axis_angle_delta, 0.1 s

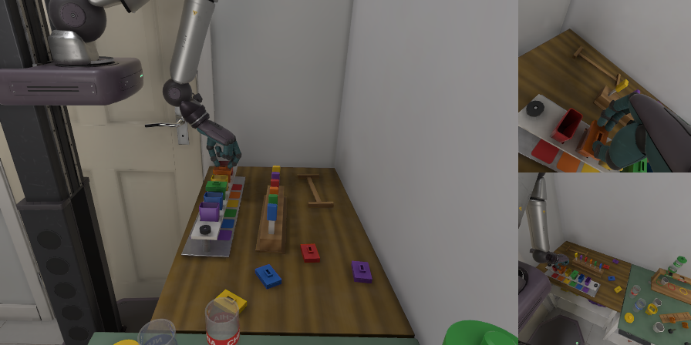R 374 48 113, 0 0 -100, 99 -10 0, 23, tips 16 30 123, 23 68 125, 6 68 124, -10 40 65, -21 39 59. Camera 438 -843 493, 4 91 -42, 100 -4 1

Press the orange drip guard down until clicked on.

position: 0.0 0.0 0.0; gripper: 2.6; thumb: -0.1 -0.5 0.1; index: 0.0 0.1 0.1; middle: 0.0 0.0 0.1; ring: 0.0 0.0 0.1; little: 0.0 0.0 0.1
